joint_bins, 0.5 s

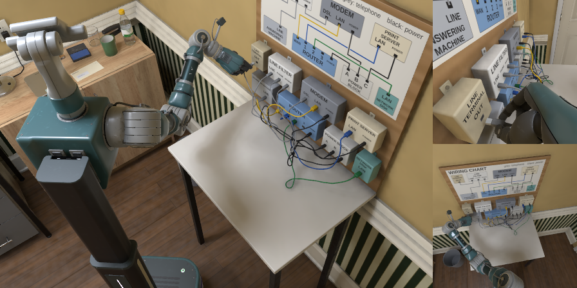R joints 44 1 14 76 -65 -99 120, 608 -432 259, 45 -53 -72, -76 -64 0, 0, tips 15 35 124, 16 56 126, 6 45 63, -10 43 56, -22 42 51. Torso joints 866. Base. Camera -626 -485 1248, 64 11 -76, 8 -99 -8

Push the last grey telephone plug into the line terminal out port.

129 128 128 126 128 129 128 1 128 128 128 128 128 128 128 128 128 128 128 128 128 128 128 128 128 128 128
